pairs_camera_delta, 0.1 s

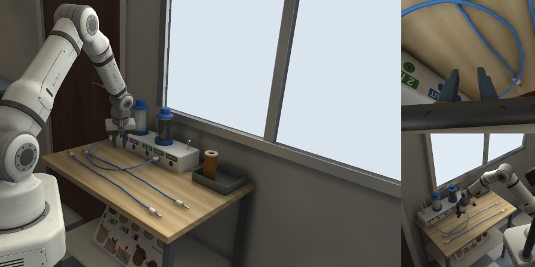R -336 46 1390, -18 78 60, -94 5 -34, 28. Camera 616, 8 -94 -33

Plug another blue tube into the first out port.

position x=-23 y=-3 z=+2 rotation rx=+0.2 ry=-8.7 rz=-3.2
